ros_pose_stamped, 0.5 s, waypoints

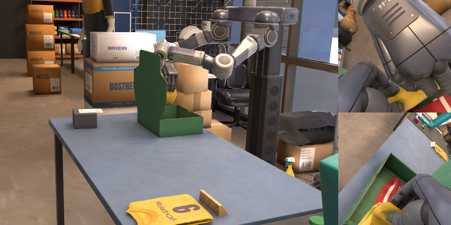R 474 -20 975, 1 0 -100, 1 100 0, 3, tips 14 39 124, 20 57 126, 4 57 125, -13 52 122, -28 51 109. L 571 -21 976, 0 0 -100, 1 100 0, 2, tips 15 -33 125, 21 -50 126, 2 -48 126, -13 -47 121, -27 -49 109. Base. Camera 1442 1994 1385, -42 -88 -23, -91 42 3
right_pose: {position: {x: 0.4736, y: -0.0196, z: 0.9751}, orientation: {x: 0.007, y: 1.000, z: 0.002, w: 0.003}}
right_gripper: {position: 0.0029}
right_thumb: {thumb_x: 0.0141, thumb_y: 0.0386, thumb_z: 0.1238}
right_index: {index_x: 0.0199, index_y: 0.0565, index_z: 0.1260}
right_middle: {middle_x: 0.0035, middle_y: 0.0566, middle_z: 0.1245}
right_ring: {ring_x: -0.0127, ring_y: 0.0520, ring_z: 0.1223}
right_little: {little_x: -0.0278, little_y: 0.0514, little_z: 0.1094}
left_pose: {position: {x: 0.5713, y: -0.0214, z: 0.9759}, orientation: {x: 0.007, y: 1.000, z: 0.001, w: 0.002}}
left_gripper: {position: 0.0016}
left_thumb: {thumb_x: 0.0148, thumb_y: -0.0326, thumb_z: 0.1245}
left_index: {index_x: 0.0211, index_y: -0.0504, index_z: 0.1257}
left_middle: {middle_x: 0.0020, middle_y: -0.0481, middle_z: 0.1257}
left_ring: {ring_x: -0.0127, ring_y: -0.0473, ring_z: 0.1213}
left_little: {little_x: -0.0272, little_y: -0.0490, little_z: 0.1095}
base: {forward: 0.0000, left: 0.0000, turn_left: 0.000}

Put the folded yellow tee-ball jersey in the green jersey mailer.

right_pose: {position: {x: 0.4741, y: 0.0501, z: 0.9373}, orientation: {x: 0.008, y: 1.000, z: 0.003, w: 0.003}}
right_gripper: {position: 0.0000}
right_thumb: {thumb_x: 0.0205, thumb_y: 0.0747, thumb_z: 0.1038}
right_index: {index_x: 0.0196, index_y: 0.0327, index_z: 0.1149}
right_middle: {middle_x: 0.0044, middle_y: 0.0467, middle_z: 0.1197}
right_ring: {ring_x: -0.0122, ring_y: 0.0505, ring_z: 0.1211}
right_little: {little_x: -0.0276, little_y: 0.0521, little_z: 0.1093}
left_pose: {position: {x: 0.5729, y: 0.0487, z: 0.9378}, orientation: {x: 0.007, y: 1.000, z: 0.002, w: 0.001}}
left_gripper: {position: 0.0003}
left_thumb: {thumb_x: 0.0206, thumb_y: -0.0724, thumb_z: 0.1043}
left_index: {index_x: 0.0183, index_y: -0.0258, index_z: 0.1134}
left_middle: {middle_x: 0.0053, middle_y: -0.0371, middle_z: 0.1191}
left_ring: {ring_x: -0.0126, ring_y: -0.0473, ring_z: 0.1212}
left_little: {little_x: -0.0275, little_y: -0.0494, little_z: 0.1095}
base: {forward: 0.0001, left: 0.0001, turn_left: 0.000}
